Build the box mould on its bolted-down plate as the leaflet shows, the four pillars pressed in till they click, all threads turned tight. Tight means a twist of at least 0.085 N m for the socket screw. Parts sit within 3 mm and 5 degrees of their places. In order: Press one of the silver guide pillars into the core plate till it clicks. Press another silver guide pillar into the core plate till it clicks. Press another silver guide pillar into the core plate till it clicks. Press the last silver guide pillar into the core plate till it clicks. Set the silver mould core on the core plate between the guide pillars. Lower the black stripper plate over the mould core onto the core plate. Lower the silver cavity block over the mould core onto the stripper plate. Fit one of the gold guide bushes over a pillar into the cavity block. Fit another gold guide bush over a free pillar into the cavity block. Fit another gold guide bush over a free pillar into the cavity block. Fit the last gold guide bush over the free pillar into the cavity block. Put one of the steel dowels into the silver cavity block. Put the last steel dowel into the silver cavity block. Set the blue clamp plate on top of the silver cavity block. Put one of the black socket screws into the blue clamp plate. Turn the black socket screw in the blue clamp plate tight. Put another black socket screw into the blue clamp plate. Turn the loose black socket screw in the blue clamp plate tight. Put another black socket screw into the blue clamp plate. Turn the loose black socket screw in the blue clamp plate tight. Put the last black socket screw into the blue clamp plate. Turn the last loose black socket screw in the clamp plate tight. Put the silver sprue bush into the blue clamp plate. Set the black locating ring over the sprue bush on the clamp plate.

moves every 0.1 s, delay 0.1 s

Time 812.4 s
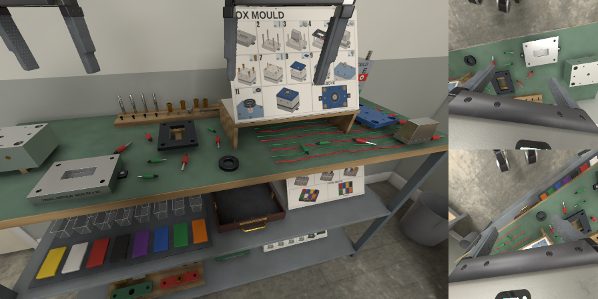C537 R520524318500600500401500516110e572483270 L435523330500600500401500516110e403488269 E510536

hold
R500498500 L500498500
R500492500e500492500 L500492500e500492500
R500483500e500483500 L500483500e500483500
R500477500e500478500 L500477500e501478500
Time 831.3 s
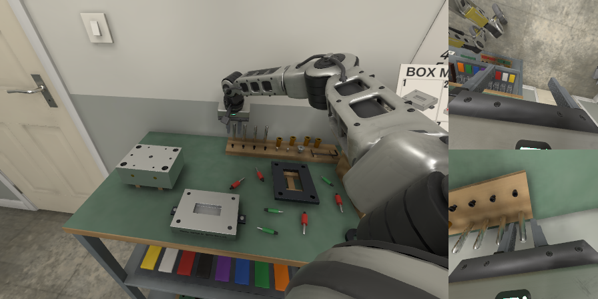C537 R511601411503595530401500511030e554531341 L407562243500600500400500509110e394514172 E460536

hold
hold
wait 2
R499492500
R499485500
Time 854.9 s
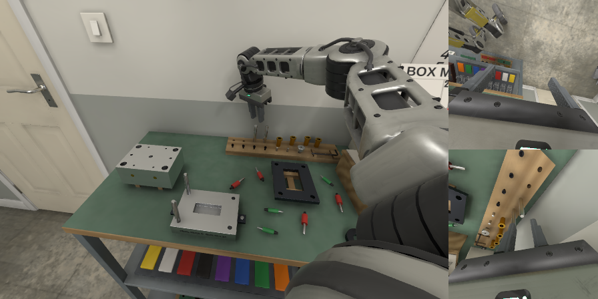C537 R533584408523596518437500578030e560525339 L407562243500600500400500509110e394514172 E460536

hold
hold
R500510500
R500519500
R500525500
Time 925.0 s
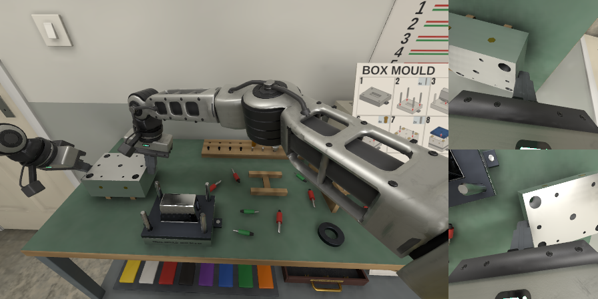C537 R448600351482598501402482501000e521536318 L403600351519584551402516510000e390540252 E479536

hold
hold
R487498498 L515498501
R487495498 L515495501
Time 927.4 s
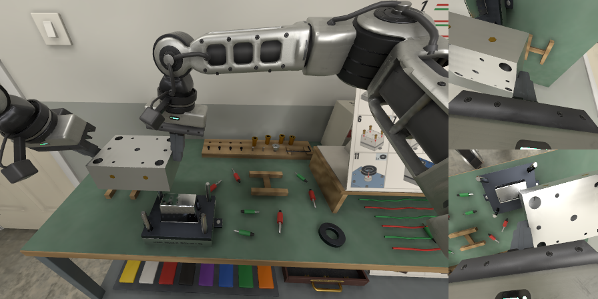C537 R477572332485599501401485501000e557514322 L433571332516586549401513508000e388519242 E479536

R520483478 L547484478e505488501
R520484479 L547485479e506487503
R517491480 L544492480
R513499483 L539500482
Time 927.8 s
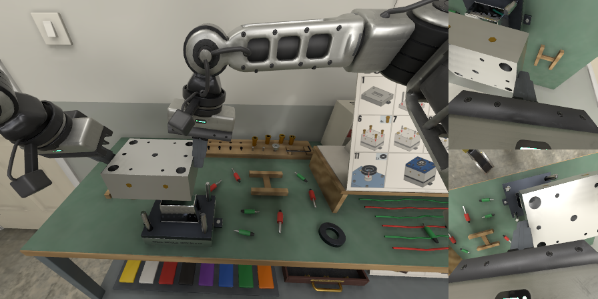C537 R491569323485599501401485501000e571512320 L446569324516586549401513509000e390515243 E479536

R504506488 L530507488
R495508495 L522509494
R490502498 L517503497
hold
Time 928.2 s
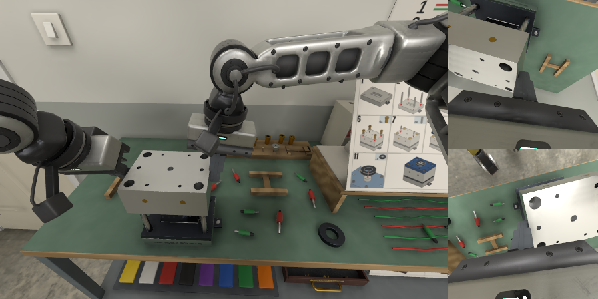C537 R498575319485599501401485501000e578515319 L453574319516586549401513509000e391515245 E479536

R488490499 L515491498
hold
hold
hold
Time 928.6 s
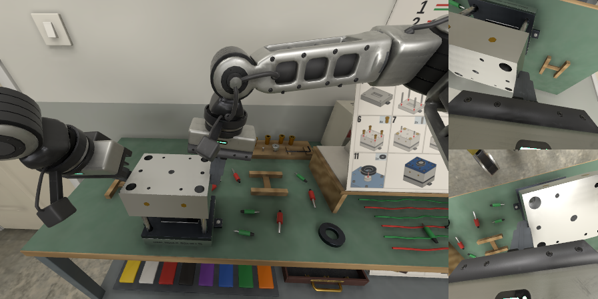C537 R498576319486599500401486501000e578516319 L453575319516586549401513509000e391516246 E479536

hold
R489492498502500506500 L516494498504504494500
R490494498 L517496498
R490495498502500506500 L516497498504504494500
R489495500 L516496499
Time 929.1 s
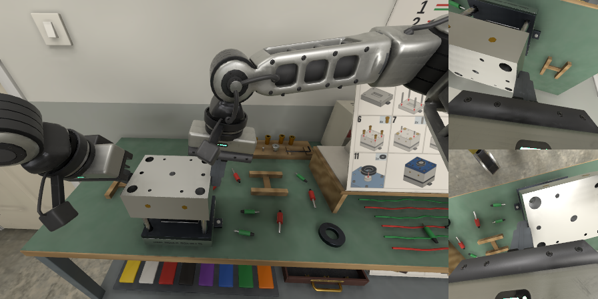C537 R498577318487599501401487501000e578516319 L454577319517585550401514509000e390517246 E479536

R488496500 L515497499
R488496499e500498499 L515497498
R488494499
hold
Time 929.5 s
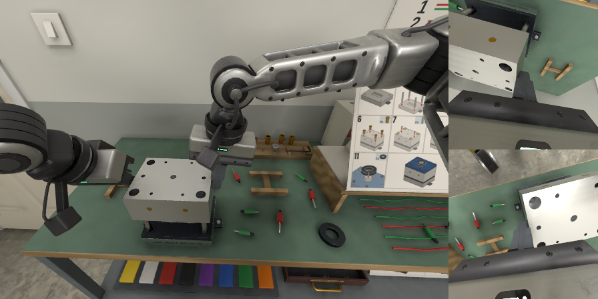C537 R499579318487599502401487502000e578516319 L454579319517585551401514510000e390518246 E479536

hold
R488498500 L515499499
R488506500 L515507499e500505503
R488511500 L515512499e500507504
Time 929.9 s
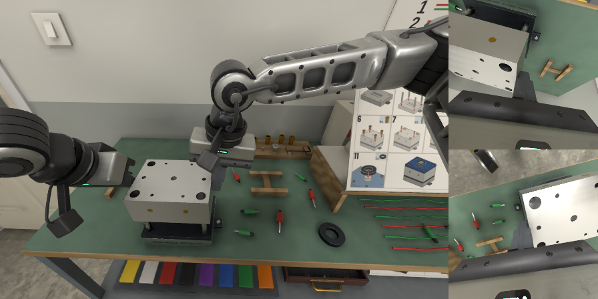C537 R499581318487599502401487501000e577516319 L454581319517584551401514510000e390519246 E479536

R488510500 L515510499e500508504
R488510499 L515510498e500509504
R488510500 L515511498
R488510500 L515511498
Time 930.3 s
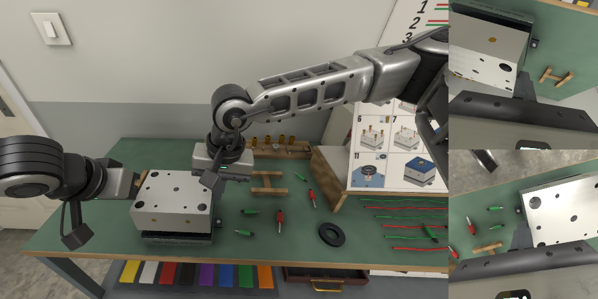C537 R499590318487599502401487502000e577520320 L454589319517584551401514510000e390522248 E479536

R488508500 L515509498
R488503500 L515504498
R488501500501500506500 L515501498
L515502498
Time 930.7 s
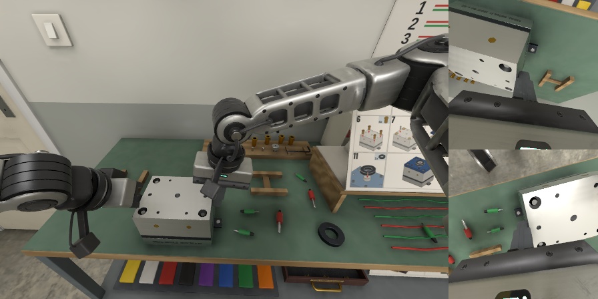C537 R498594319486599502401486502000e576523322 L453594320517583552402514510000e389526249 E479536

hold
hold
R493501500 L510502498
R498501499 L505502499
R504501499 L499502499
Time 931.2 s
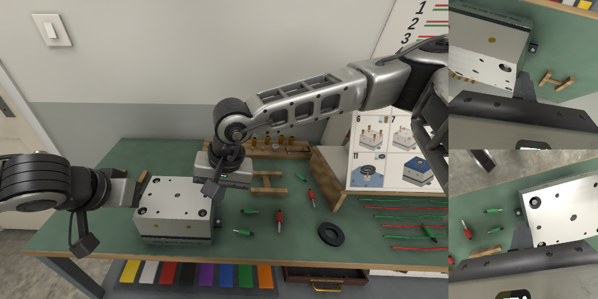C537 R498594319485599502401485502000e577523322 L454594320518583553402515510000e389526249 E479536

R509500499 L494500499
R509490500 L493490499
R504479500 L497479500
R501475499e504487495 L499476500e500485495
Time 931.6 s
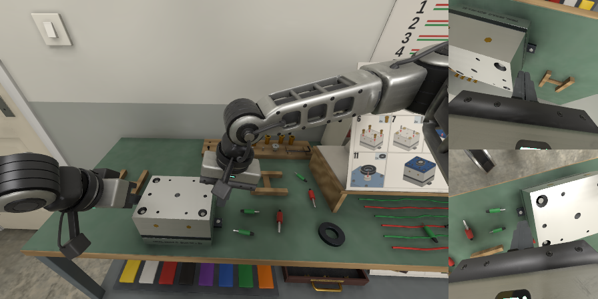C537 R501593318481598503402481501000e582523320 L452593319522583552402518513000e387526245 E479536

R502479502500501500500e503487495 L499478499499500500500
R510486511501505499500e508492494 L492480491495495501500
R520494522502510497540e515499493 L484481481490490501500
R529501532503513497540 L476482470487487501500
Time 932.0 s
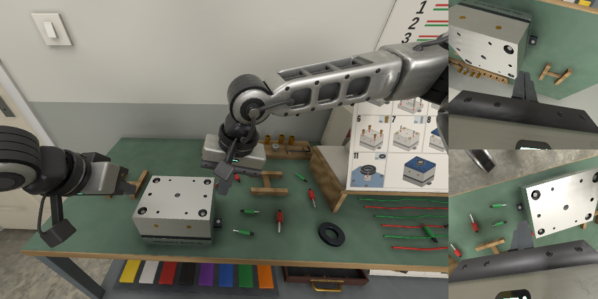C537 R502585319481598503402481503000e584519318 L451584319522583551402518512000e387520243 E479536

R535506539503515496540 L470483463485485501500
R538509542503515496540 L467483460485484502500
R538509542504515496533 L467483459484484502500e493491470
R539509541504515496500 L468483459484484502500e494493470
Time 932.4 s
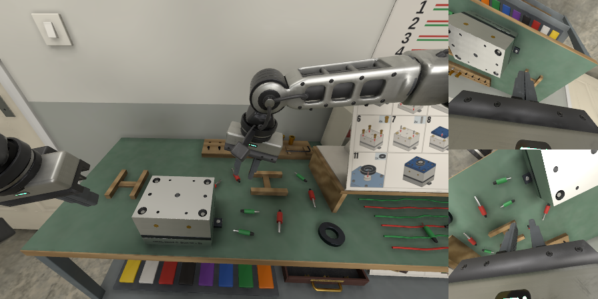C537 R517586336488599511404486524039e593522314 L439575303510593536402516486000e384516231 E479536

R537508540503515496500 L468483459484483502500e495497472
R533508535503513496500 L467483458484483502500e495500471
R526505528503510497500 L468482459484484502500
R515503515502506498500 L473485464486486501500
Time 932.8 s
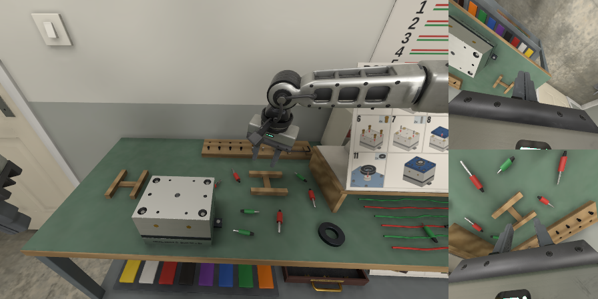C537 R530589351496599516410489542042e597524312 L427569287503598518408510463000e382515218 E479536

L479488473489489501500
R500500501 L487494485493494501500
L495498494
L499500499
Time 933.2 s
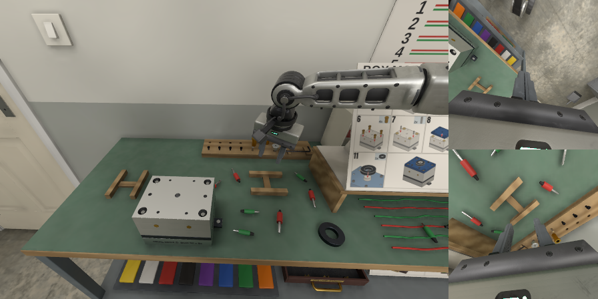C537 R536590357499598519413490548042e598525312 L417563273501600501416501446000e381516211 E479536

hold
B500500501
B500500511
B500500528
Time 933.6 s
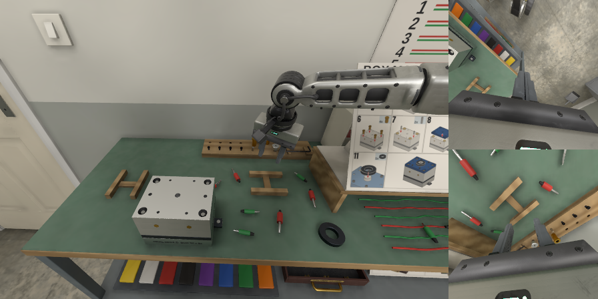C537 R536590357499598519413490548042e598525311 L417563273500600500416500446000e381516212 E479536

R498500500 B500500546
L499500499 B500500555
L499500499 B500500554
B500500544
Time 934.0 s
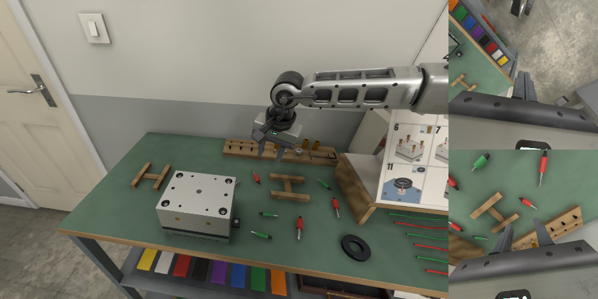C537 R535590357499598519413490548042e600525310 L417563273500600500416500446000e381516214 E479536

B500500527
R501500500 L501500501
R502500500
hold
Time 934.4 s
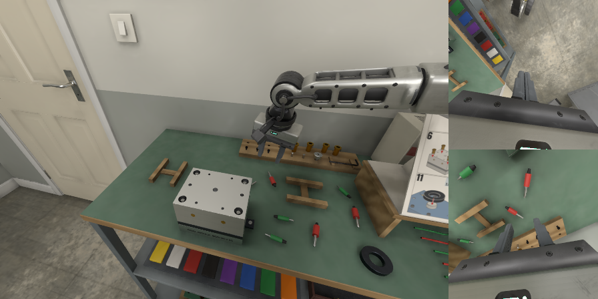C537 R535590357500598519413490548042e598525312 L417563273500600500416500446000e381516211 E479536

hold
hold
hold
hold
R509501510499508501500
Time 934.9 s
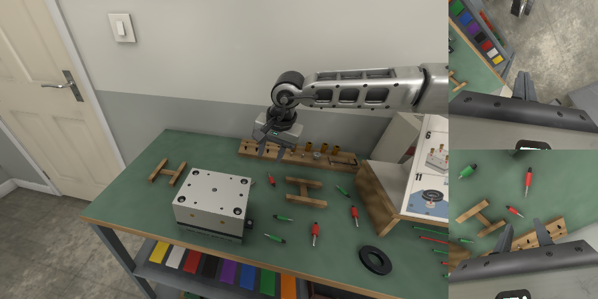C537 R536590357499598519413490548042e598525312 L417563273500600500416500446000e381516211 E479536

R519502521497516502500
R526503528496521502500
R528502531496524502500
R529502532496525502500
